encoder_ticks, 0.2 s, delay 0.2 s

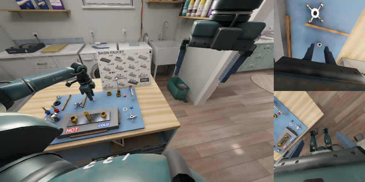R joints 128 25 -94 95 -55 99 -108, 388 -66 357, 0 0 -100, 0 -100 0, 110. L joints 57 75 -63 91 -98 85 -46, 431 468 51, 0 0 -100, 87 50 0, 34. Torso joints 416. Base. Camera 109 28 492, 71 25 -66, 33 -94 0
3502,2330,980,3128,1426,3173,816,110,2695,2903,1337,3087,932,3019,1530,34,416,0,0,2048

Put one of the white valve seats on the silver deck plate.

3502,2330,980,3128,1426,3173,816,110,2670,2893,1325,3073,921,2983,1527,34,416,0,0,2048
